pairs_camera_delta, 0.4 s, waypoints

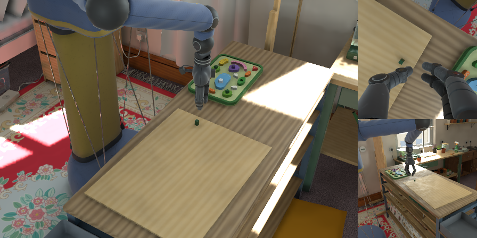R 84 -68 1837, -1 77 63, 14 -63 77, 20, tips 0 -22 177, 15 20 178, -15 21 178. Base. Camera 1185, 1 -78 -63

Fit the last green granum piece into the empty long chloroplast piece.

position x=-21 y=+36 z=-30 rotation rx=-0.4 ry=+1.2 rz=+1.6 grip=+1 thumb thumb_x=+0 thumb_y=+0 thumb_z=+0 index index_x=+0 index_y=-1 index_z=+0 middle middle_x=+0 middle_y=+0 middle_z=+0 | base forward=+0 left=+1 turn_left=+0.0
